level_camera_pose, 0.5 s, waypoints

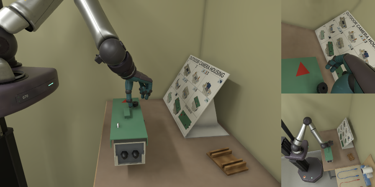R -11 287 689, 5 100 6, 63 -8 77, 66, tips 15 6 124, 24 87 125, 6 87 125, -10 40 66, -21 39 59. Base. Camera 455, 0 35 93, 100 0 0
R497572422505600506563492577066t500500500i500500500m500500500r500500500l500500500 B500500500

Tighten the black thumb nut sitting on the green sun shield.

R498572428505600507563491577058t499502501m500501500l501500500
